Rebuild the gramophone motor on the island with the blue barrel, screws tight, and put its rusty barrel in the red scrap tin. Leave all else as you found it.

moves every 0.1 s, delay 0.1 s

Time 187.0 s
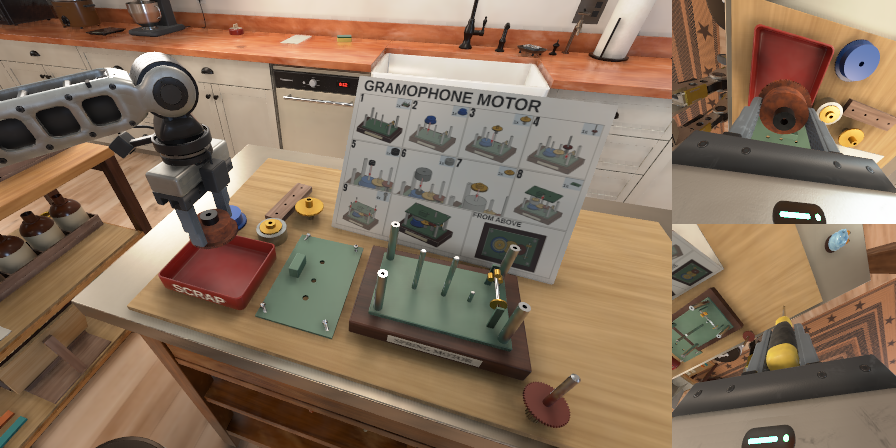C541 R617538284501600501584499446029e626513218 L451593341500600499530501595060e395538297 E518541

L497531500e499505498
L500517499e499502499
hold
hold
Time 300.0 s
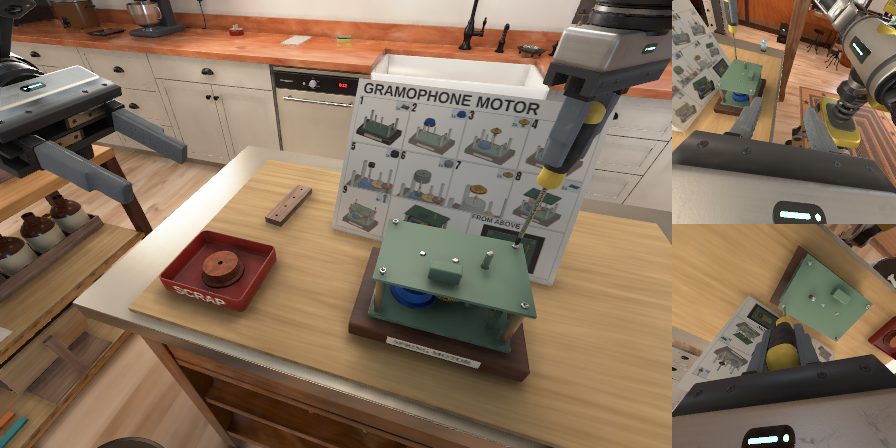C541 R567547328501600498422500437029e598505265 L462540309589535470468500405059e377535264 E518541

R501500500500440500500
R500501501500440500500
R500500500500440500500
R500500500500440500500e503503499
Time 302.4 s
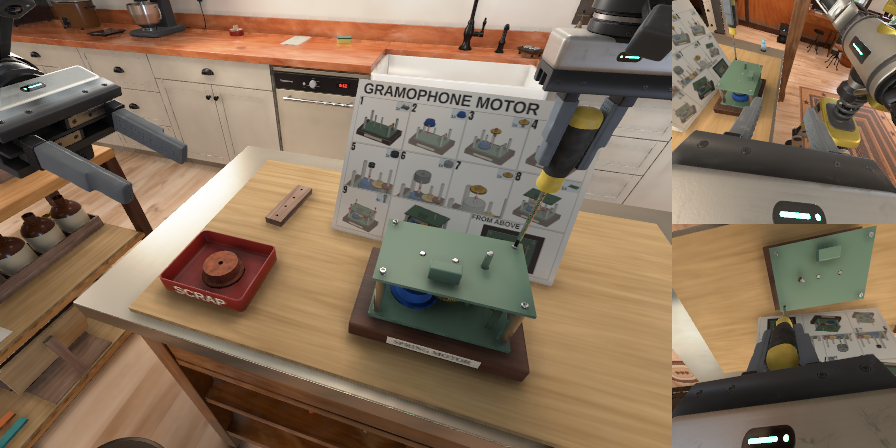C541 R567549328499600499416500554029e598503264 L462539309589535470468500405059e377535265 E518541

R499504501499562501500
R499504501499562501500
R499504501500561501500
R500504501500561501500e498490495
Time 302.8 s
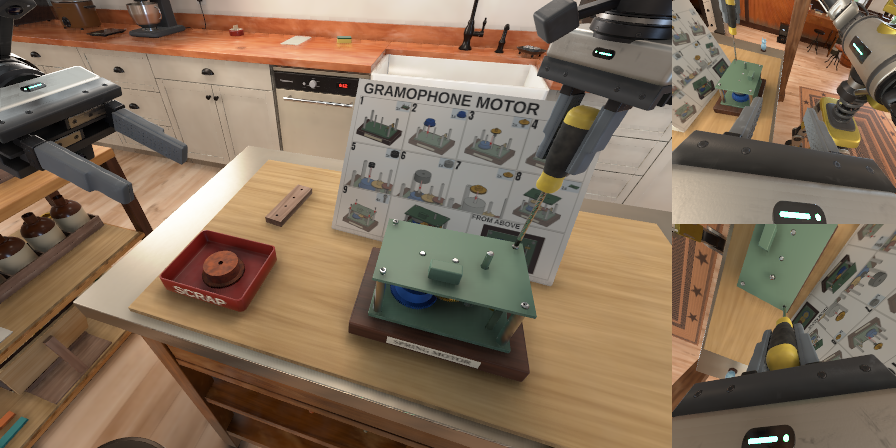C541 R567549328498600500479500598029e597500263 L462539309589535470468500405059e377535265 E518541

R500503501500561501500
R499504501500561500500
R499504501500557500500
R500503501500536501500
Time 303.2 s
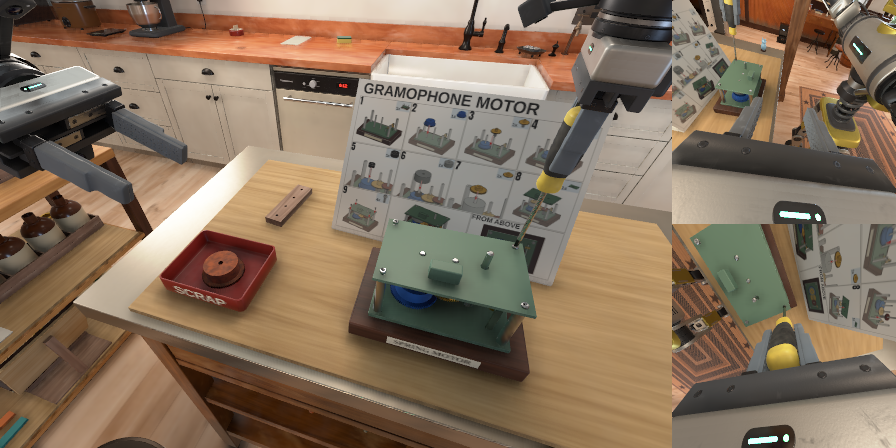C541 R567549328499600502567499574029e596495261 L462539309589535470468500405059e377535265 E518541

R500503500500514501500
hold
hold
R500499501
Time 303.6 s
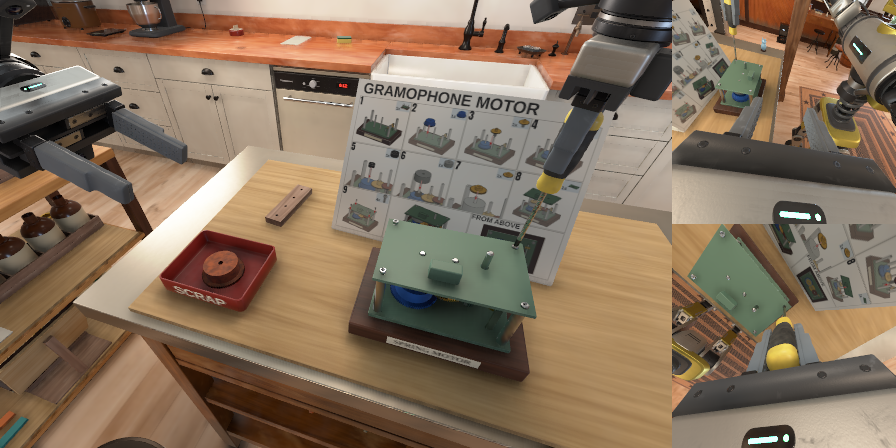C541 R567549328499600503571499571029e596495260 L462539309589535470468500405059e377535265 E518541

R500495501499496500500
R499494500499475500500
R499496499500453500500
R500500500500443500500
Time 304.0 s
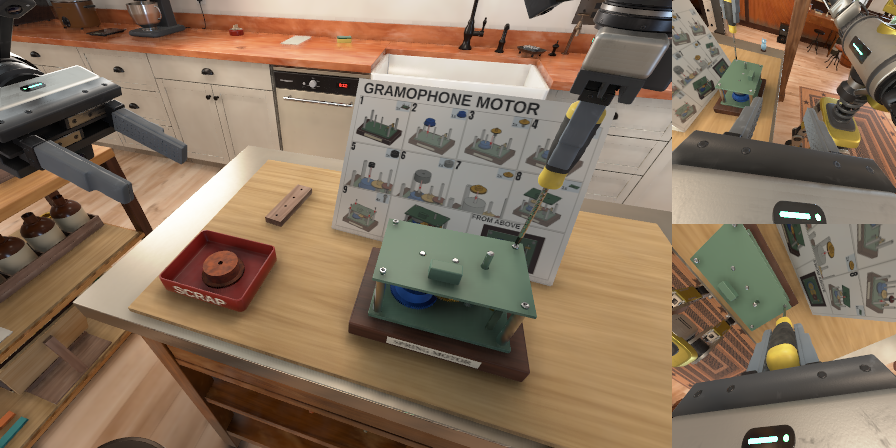C541 R567547328498600501541500591029e596496261 L462539309589535470468500405059e377535264 E518541

R501500500500440500500
R500500500500440500500
R500500500500440500500
R500500499500440500500e500505503
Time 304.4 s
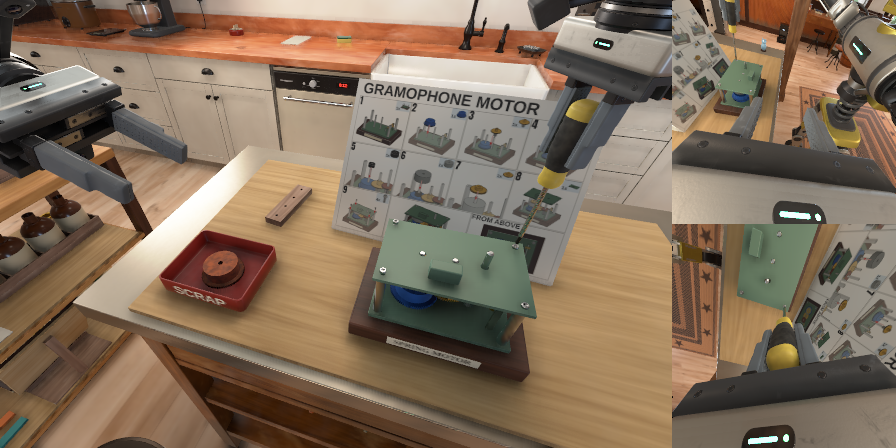C541 R567547328498600498446500584029e597501263 L462539309589535470468500405059e377535264 E518541

R500500499500440500500
R500500500500440500500
R501500500500440500500
R501500500500440500500
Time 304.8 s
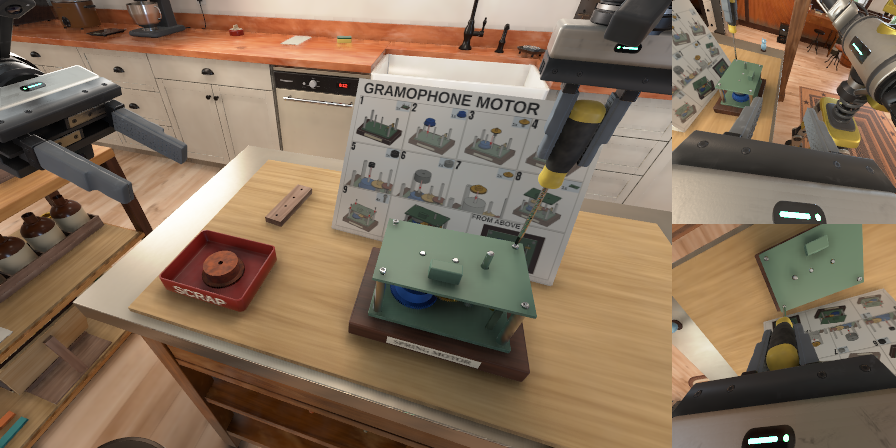C541 R567547328499600497402500521029e597503265 L462539309589535470468500405059e377535264 E518541

R500500500500440500500
R500500500500439500500
R500500500500439500500e501503501
R501500500500440500500
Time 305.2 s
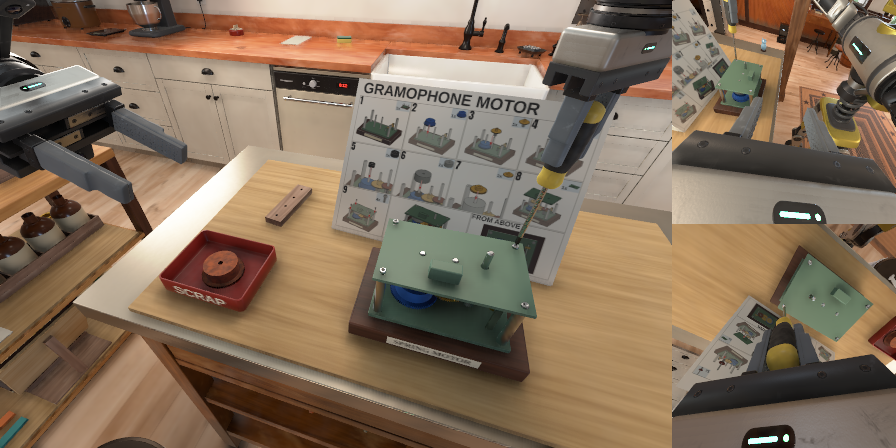C541 R567547328502600498423500437029e598506266 L462539309589535470468500405059e377535264 E518541

R500500500500440500500
R500500500500440500500
R500500501500440500500
R500500501500440500500
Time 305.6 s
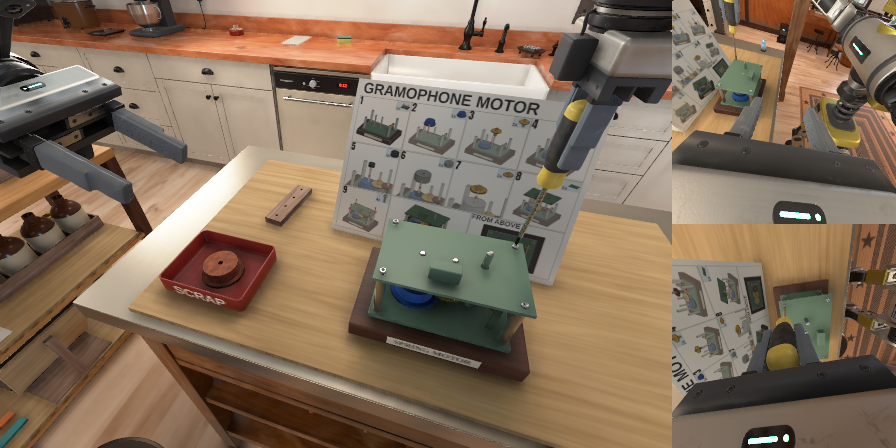C541 R567547328503600500501500400029e599508266 L462539309589535470468500405059e377535264 E518541

R500500500500440500500
R500500500499440500500e502502499
R500501500499444499500
R499504500500464500500
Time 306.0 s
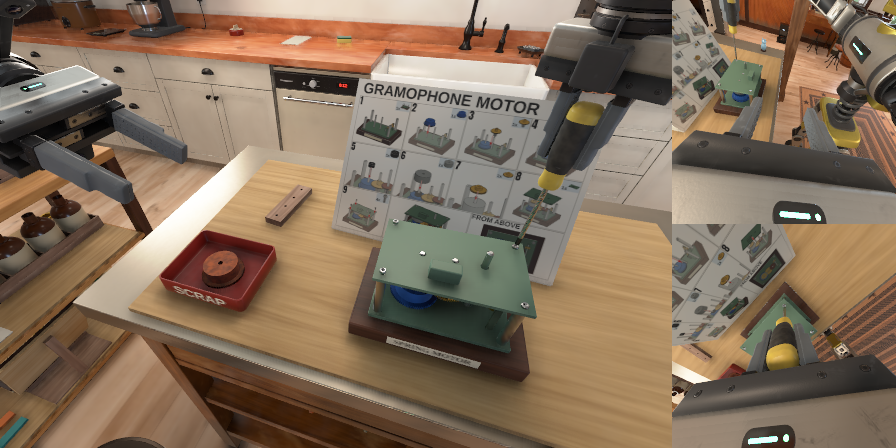C541 R567548328502600502577500436029e600510266 L462539309589535470468500405059e377535264 E518541

R500508500500491500500
R501505500500522500500
R500504500500546500500
R500504500499558500500
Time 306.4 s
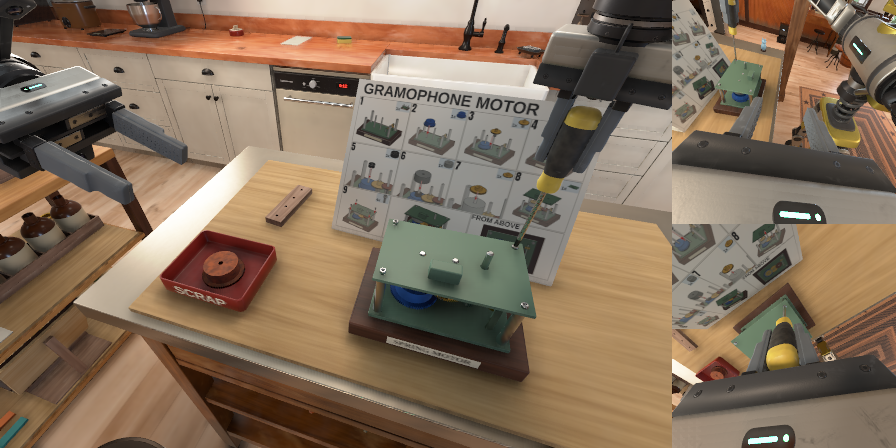C541 R568549328503600502552500415029e600510266 L462540309589535470468500405059e377535264 E518541

R500504500500560501500
R500504499500560501500
R500504499500560501500e498494499
R499504500499560500500
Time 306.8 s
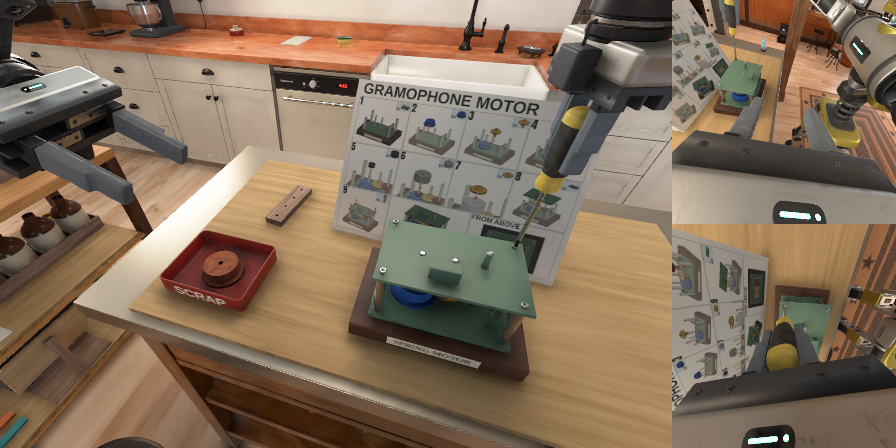C541 R568549328503600500478501402029e599508266 L462540309589535470468500405059e377535265 E518541

R499503500499560500500
R499503500500560500500
R500503499500560501500
R500503500500560501500
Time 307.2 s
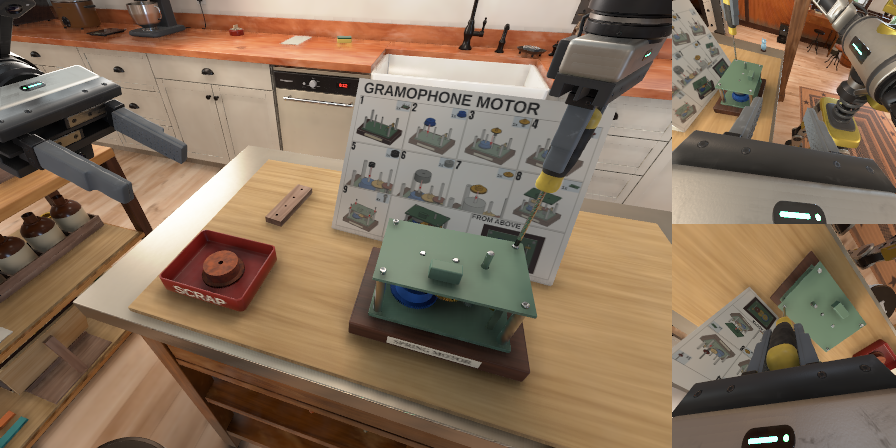C541 R567549328502600498411501454029e598506266 L462539309589535470468500405059e377535265 E518541

R499503500500560501500
R499503500500560500500e499493497
R499503500500556501500
R500503500499536501500
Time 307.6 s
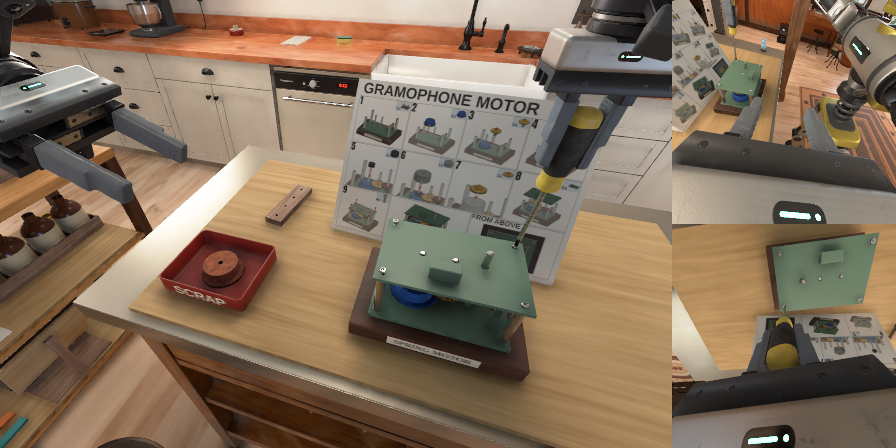C541 R567549328500600498407500537029e598504264 L462539309589535470468500405059e377535265 E518541

R500503501499514501500
hold
R499503500
R499504500500505500500
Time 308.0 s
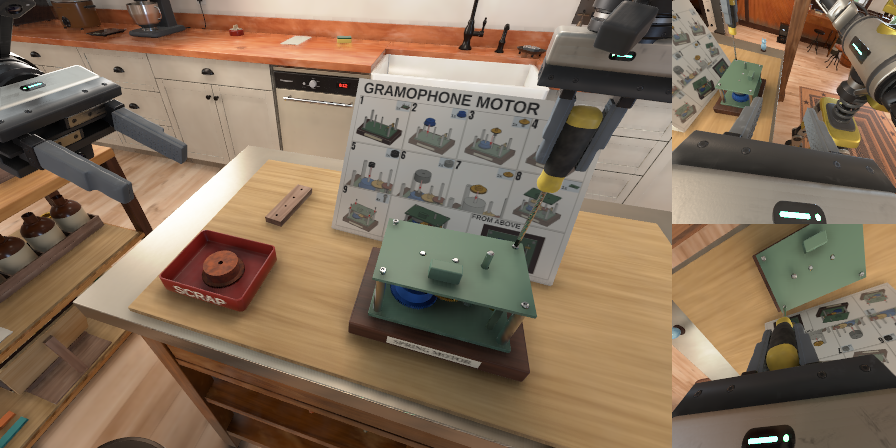C541 R567549328499600498412500547029e598503265 L462539309589535470468500405059e377535265 E518541

R499504500500520501500
R500505500500536501500
R500505500500544501500
R500505501499547501500
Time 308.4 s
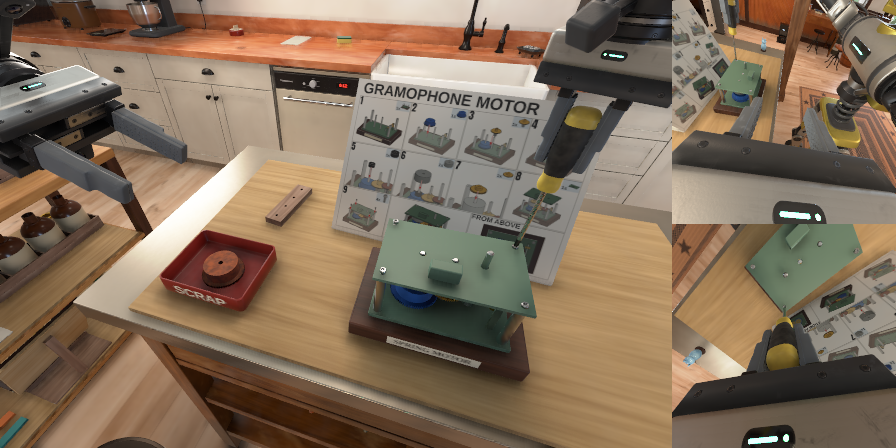C541 R567549328499600499438500579029e598502264 L462539309589535470468500405059e377535265 E518541

R500505501499547501500e499493497
R500505501500544501500
R500505500500530501500
hold
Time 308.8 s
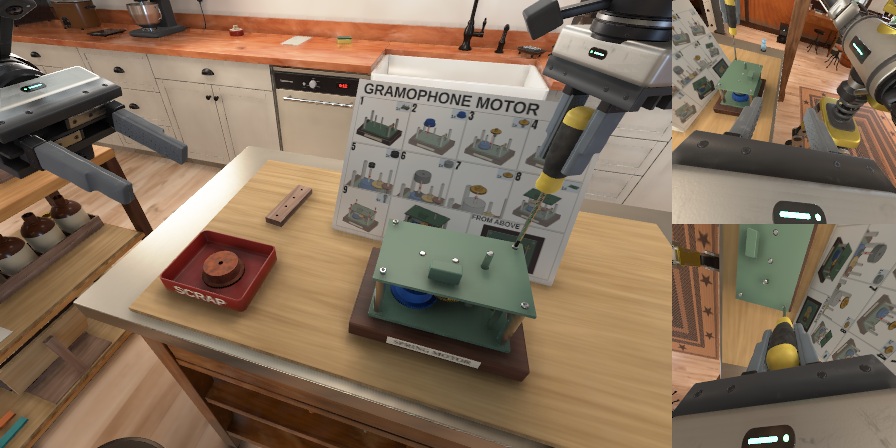C541 R567549328498600500488499599029e598500263 L462540309589535470468500405059e377535265 E518541

R500505501
hold
R500503501
R500497500499501500500
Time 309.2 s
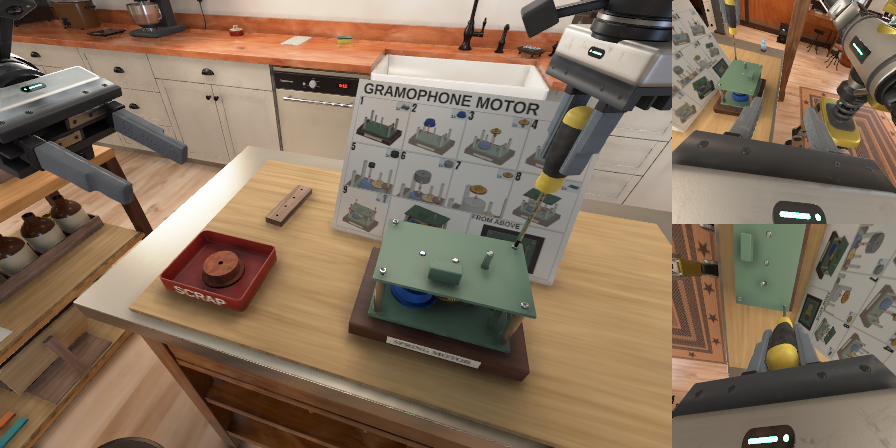C541 R567549328498600500490500599029e597500262 L462540309589535470468500405059e377535265 E518541

R500490500499499500500
R500484500
R498481499501497500500
R493491501501478500500
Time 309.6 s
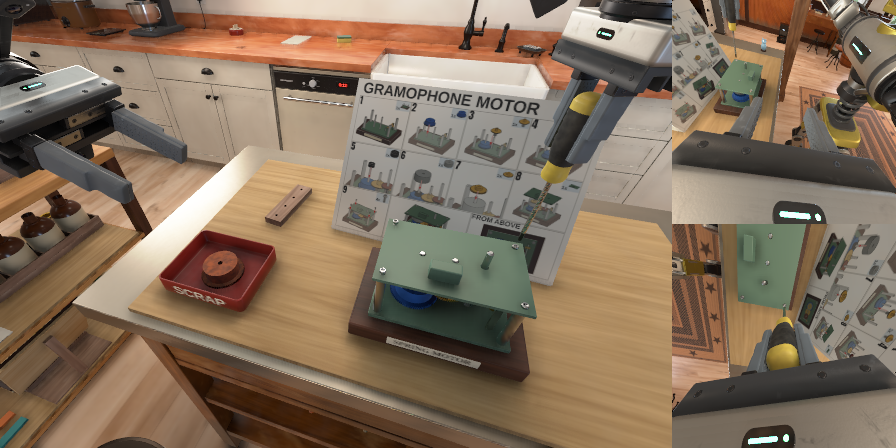C541 R567543328498600500484499599029e596498263 L462539309589535470468500405059e377535265 E518541

R488498505501459500500
R485500506501449500500
R483500505502446500500
R483499505502446499500
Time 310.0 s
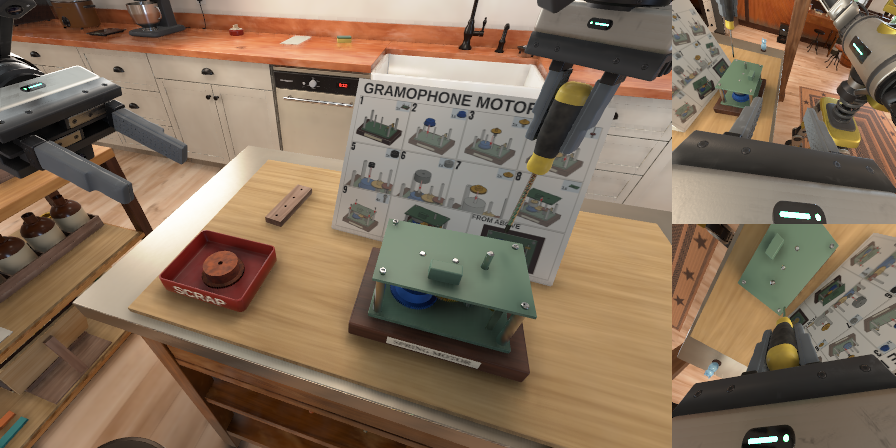C541 R561543330498600500427498568029e593500266 L462540309589535470468500405059e377535264 E518541

R484499505502446499500
R484499506501446500500
R484500505501446500500
R483500505502446499500
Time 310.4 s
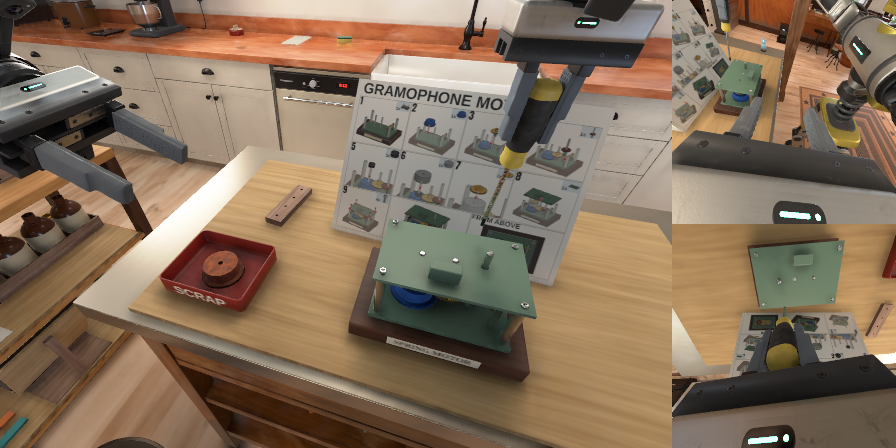C541 R553543333498600501401498484029e589503270 L462540309589535470468500405059e377535264 E518541

R484499505502445499500e488501507
R484499505501445499500
R483499505501446499500
R483499505501446499500
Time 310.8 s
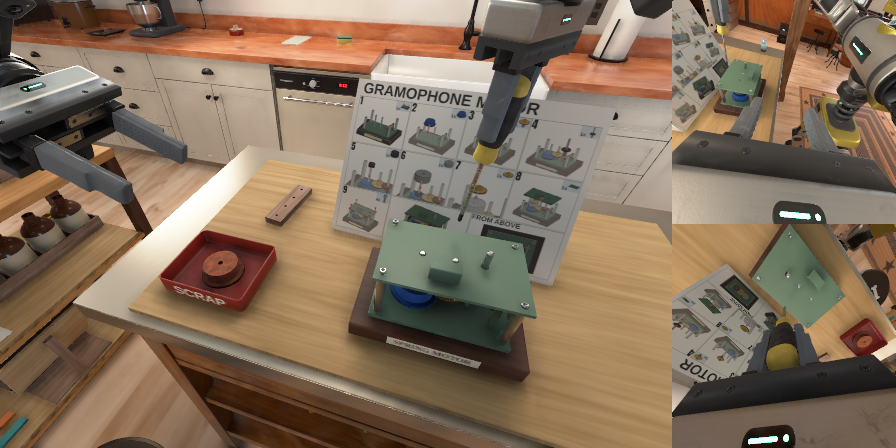C541 R547543335499600501435500424029e583504274 L462539309589535470468500405059e377535264 E518541

R484499505501446500500
R484500505501445499500
R484499505501445499500
R484499505501446499500
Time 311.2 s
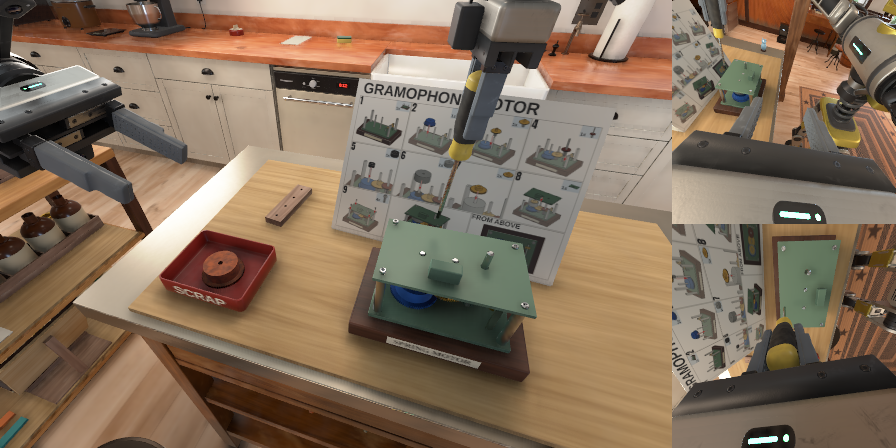C541 R540542337499600501511502401029e577506277 L462539309589535470468500405059e377535264 E518541

R484499506501446499500
R483500505501445499500
R483500505501445498500
R484499505501446498500
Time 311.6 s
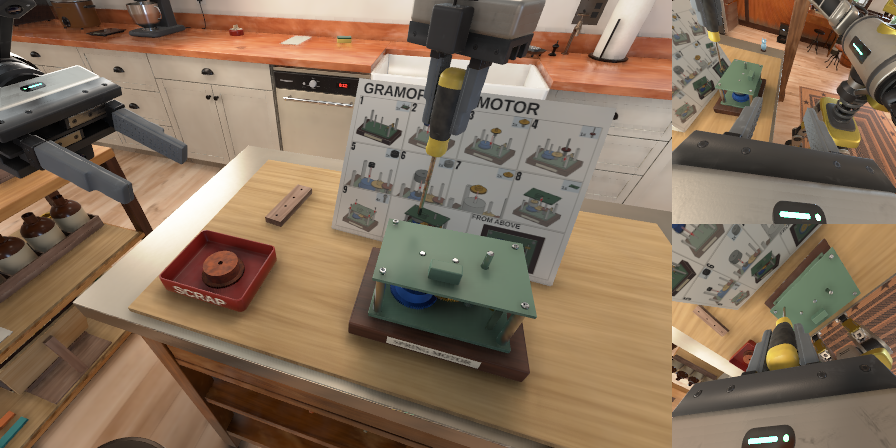C541 R533542339499600502580502439029e570508279 L462539309589535470468500405059e377535264 E518541

R484499505501446499500
R484499505501447499500
R486499505501452498500
R491499503500470499500
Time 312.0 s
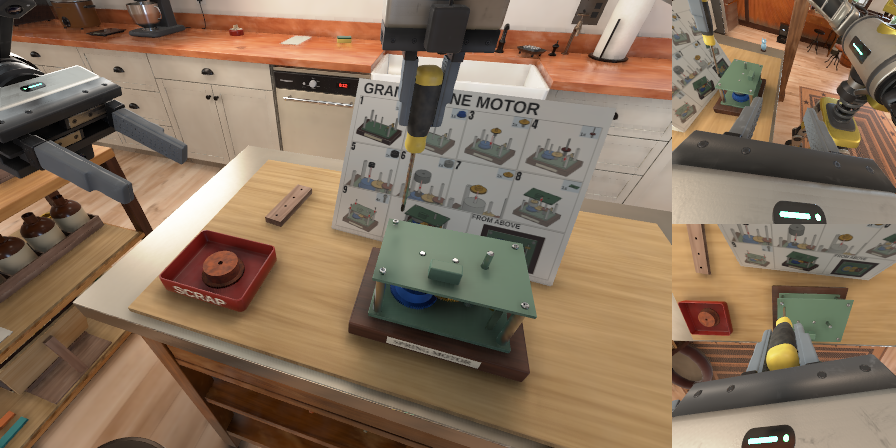C541 R526542341500600503599500511029e562508281 L462539309589535470468500405059e377535264 E518541

R497500501500489500500
R500500500
hold
R500500500500503500500
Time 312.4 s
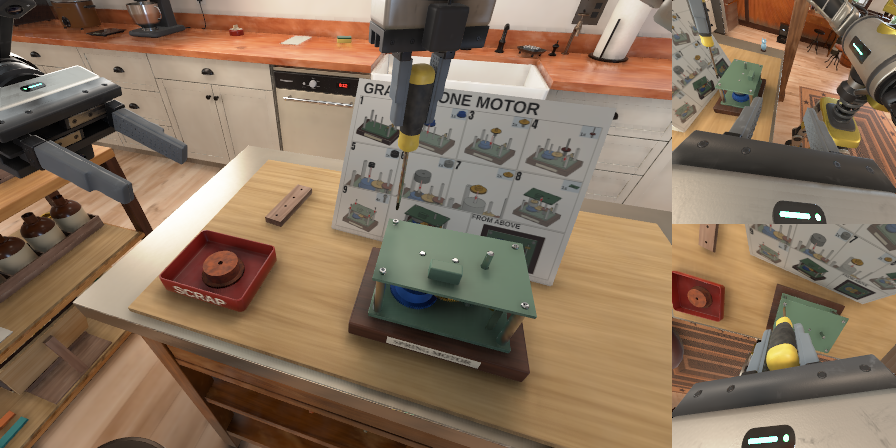C541 R525542342499600503598500521029e561508281 L462539309589535470468500405059e377535264 E518541

R500502500500520500500
R501504500501540500500
R502505500501549500500
R501504500500550500500
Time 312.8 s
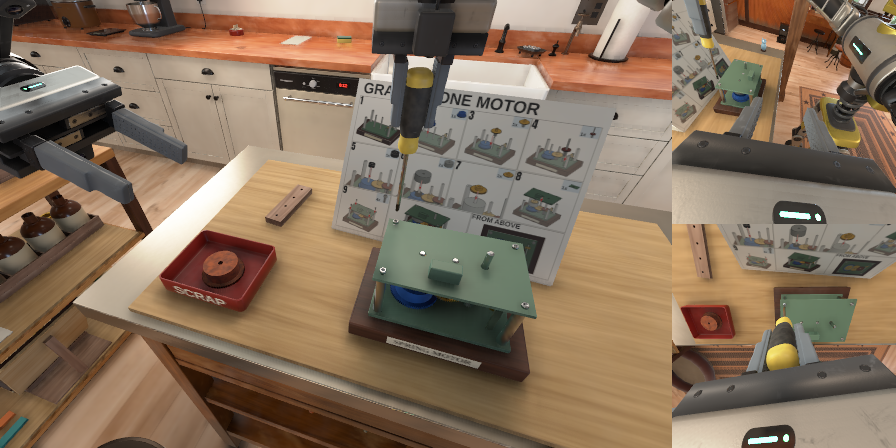C541 R526543342501600504596500473029e562508281 L462539309589535470468500405059e377535264 E518541

R501504500500550500500
R500505500500550500500
R500505499500550500500
R500505499500547500500
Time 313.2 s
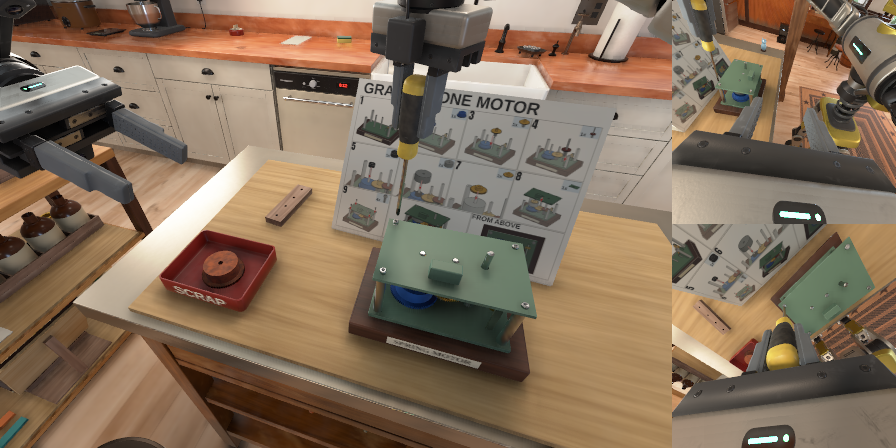C541 R526545342503600502553500415029e561509281 L462539309589535470468500405059e377535264 E518541

R500508500500530500500
R500511500500515500500
R501508500500525500500
R501504500500543500500e498497499
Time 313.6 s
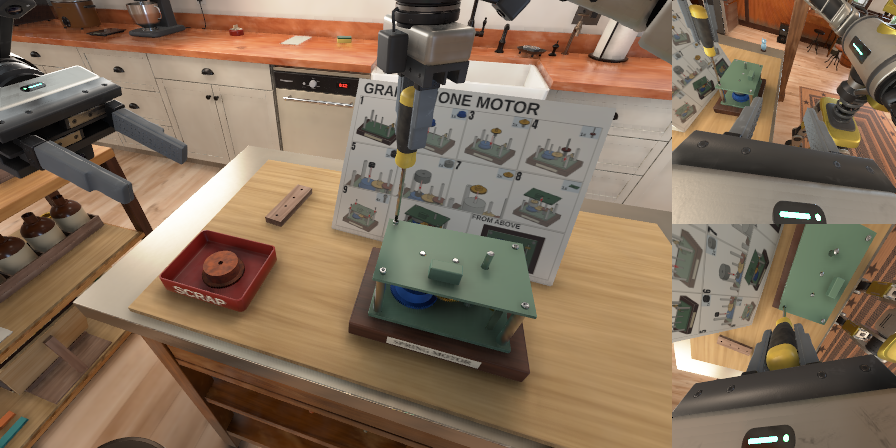C541 R526548342503600501514500401029e561510282 L462539309589535470468500405059e377535265 E518541

R500504500500554500500
R500504500500556499500
R500504500499556499500
R500504500499556500500
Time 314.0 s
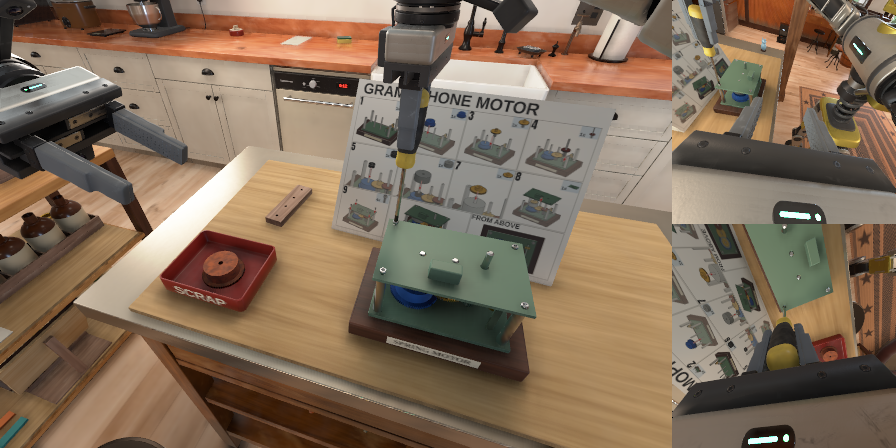C541 R526548342503600498438500421029e559509281 L462540309589535470468500405059e377535265 E518541

R500504499500557500500
R500504499500557500500
R500504500499556500500
R500504500499556500500
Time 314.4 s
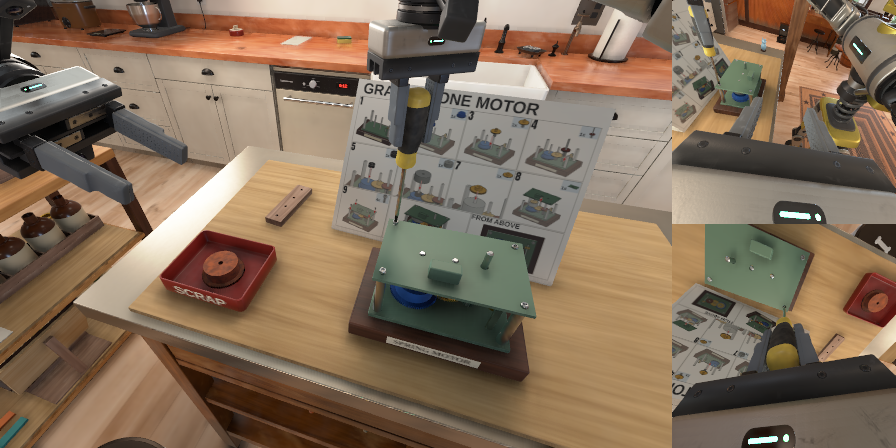C541 R526548342500600497400500504029e560508281 L462540309589535470468500405059e377535265 E518541

R499504500499556500500
R500504500499557500500
R500504500499557500500
R499504500499556500500
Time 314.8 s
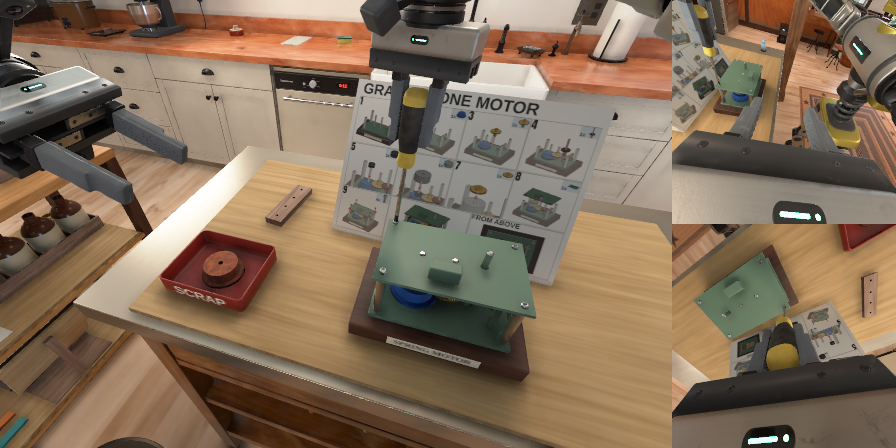C541 R526548342498600498429500570029e561507281 L462540309589535470468500405059e377535265 E518541

R499504500499556500500
R500504501499556500500
R500504501499556501500
R500504501500557500500
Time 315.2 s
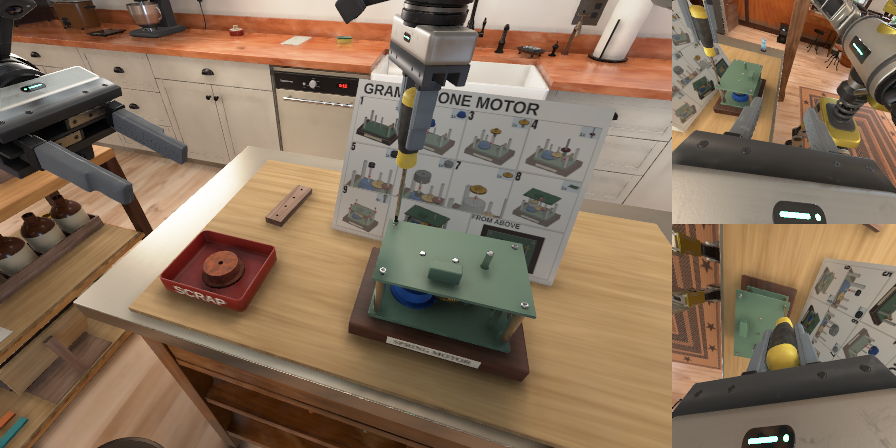C541 R526548342497600501514500599029e563505280 L462540309589535470468500405059e377535265 E518541

R499504500500557500500
R500503501500552500500
R500499501499533501500
R500495501499508500500
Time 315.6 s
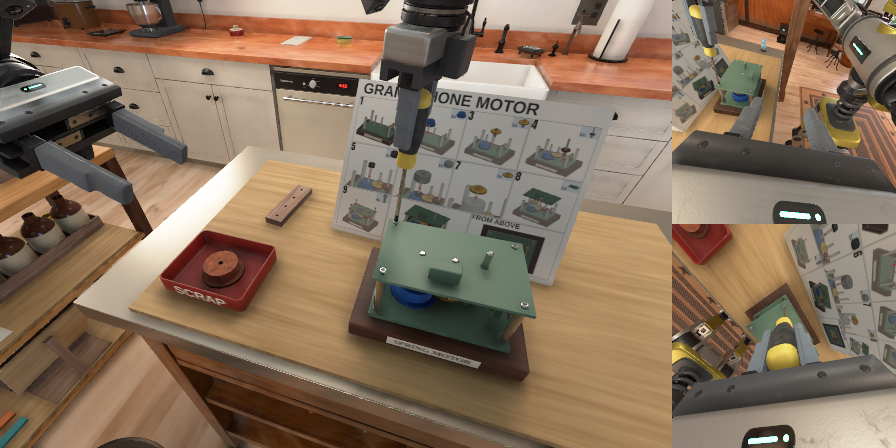C541 R526548342497600502567500574029e563504279 L462540309589535470468500405059e377535264 E518541

R499494500500477500500
R499496499501453500500
R500499499500443500500
R501500500500441500500
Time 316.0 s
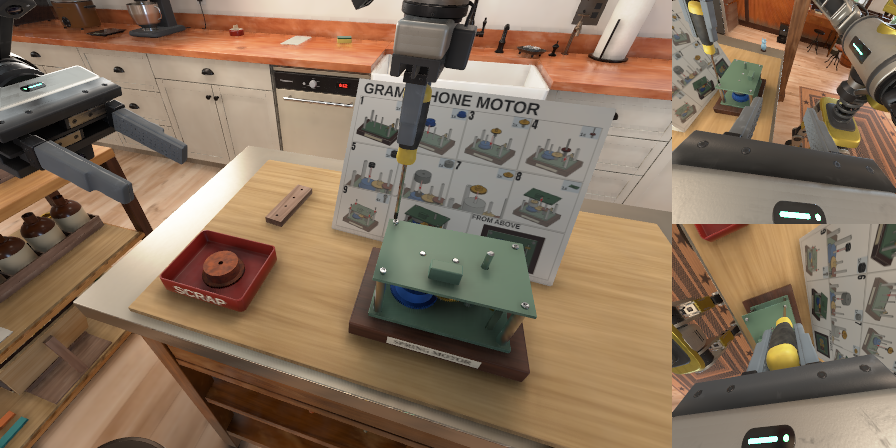C541 R525547342497600500518500598029e562505280 L462539309589535470468500405059e377535264 E518541

R500501500500440500500
R500500499500440500500
R500500499500440500500
R500500500500440500500
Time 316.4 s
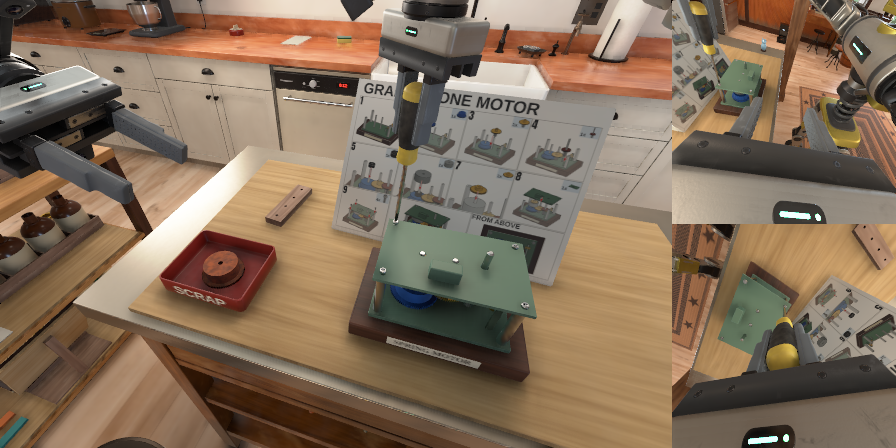C541 R525547341497600497435500576029e560507281 L462539309589535470468500405059e377535264 E518541

R500500500500440500500
R501500500500439500500
R501500500501439500500
R500500500500440500500
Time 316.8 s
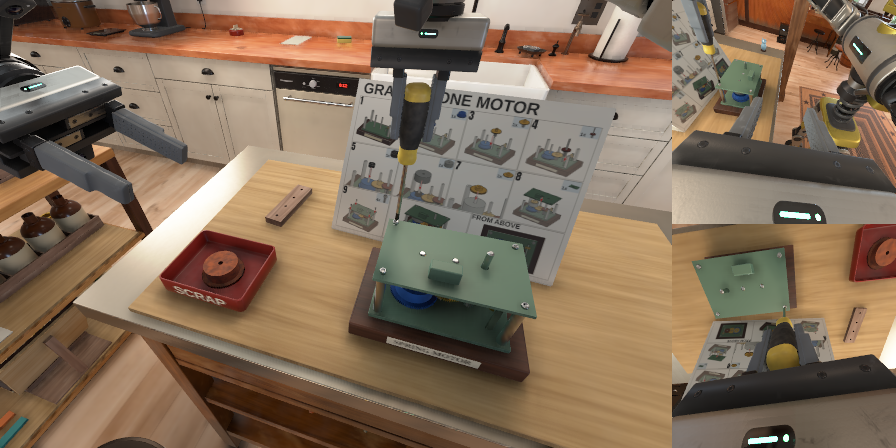C541 R526547341500600497400500496029e559508281 L462540309589535470468500405059e377535264 E518541

R500500500500440500500
R500500500500440500500
R501500500500440500500
R501500500500440500500
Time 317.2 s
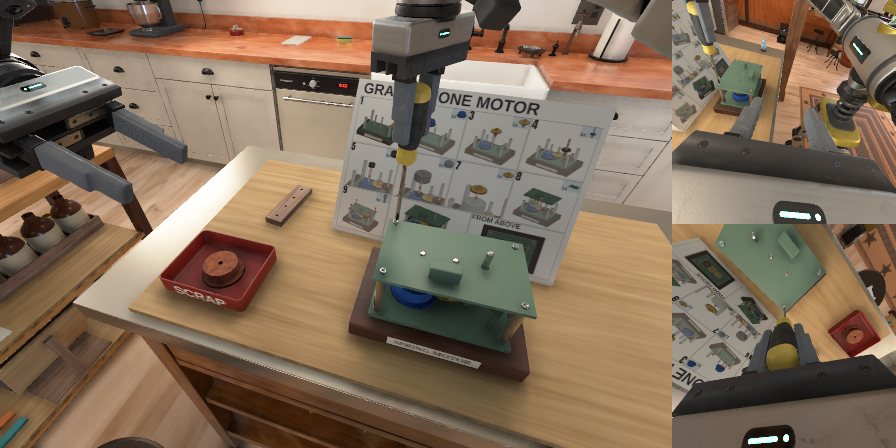C541 R526547341503600498449500414029e559509281 L462540309589535470468500405059e377535264 E518541

R500500501500440500500
R500500501500440500500
R500500500500440500500
R500500500500440500500
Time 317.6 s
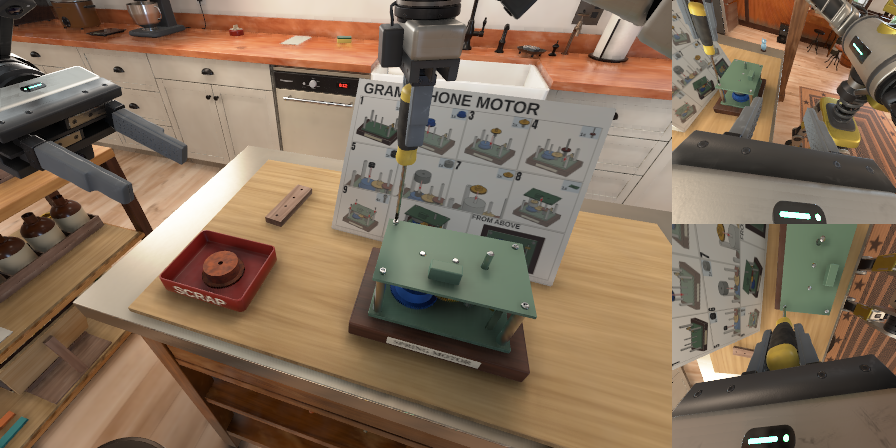C541 R526547342503600501525500403029e561509281 L462540309589535470468500405059e377535264 E518541

R500499500499440500500
R500499501500444500500
R500500501500464500500
hold
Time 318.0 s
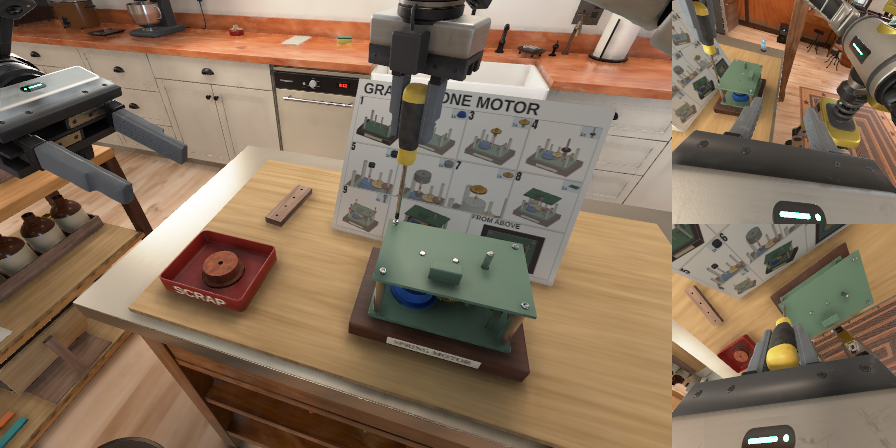C541 R526547342502600503585500447029e563510282 L462540309589535470468500405059e377535264 E518541

hold
R499500499500500500500
hold
hold
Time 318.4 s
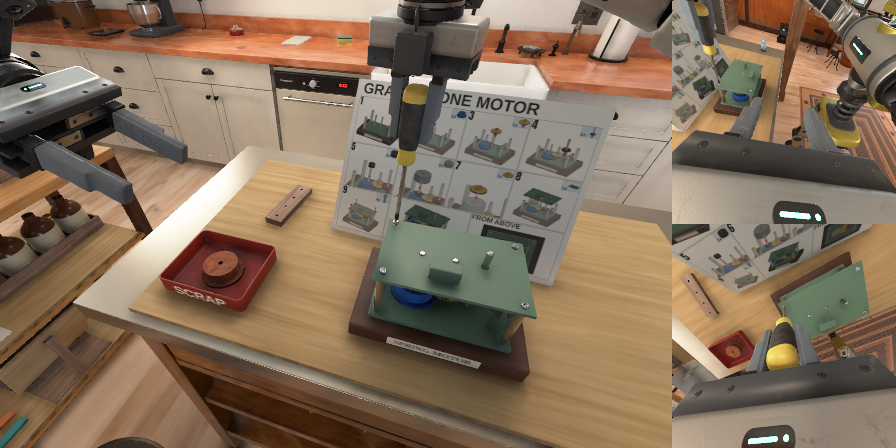C541 R526547342502600503585500447029e563510282 L462540309589535470468500405059e377535264 E518541

R500504500
R500507500500504500500
R501506500500524500500
R501505500500547500500e497497500
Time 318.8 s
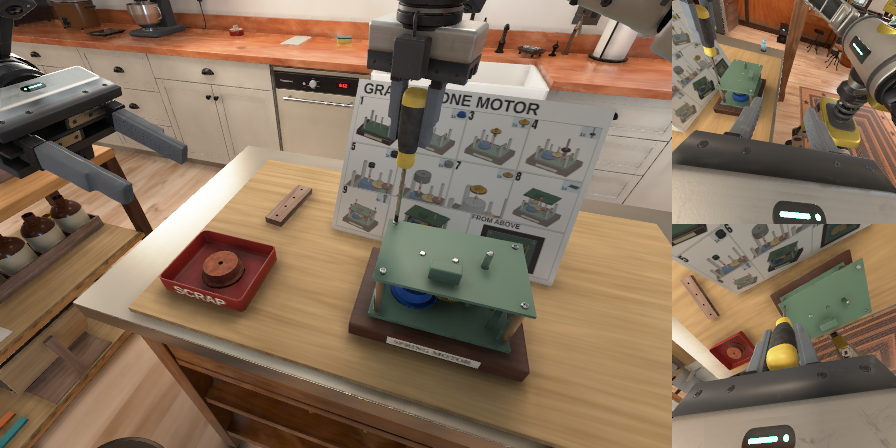C541 R526548342502600503570501429029e563511282 L462540309589535470468500405059e377535265 E518541

R500504500499558500500
R500504500499561500500
R500504500500561499500
R500504500500561500500
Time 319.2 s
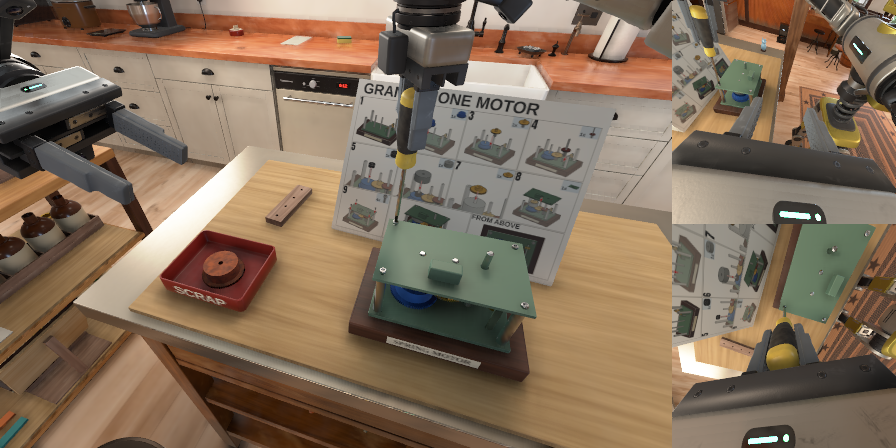C541 R526548342503600500500500400029e561509282 L462540309589535470468500405059e377535265 E518541

R500504500500561500500
R500504500499560500500
R500504500499560500500
R500504499499561500500
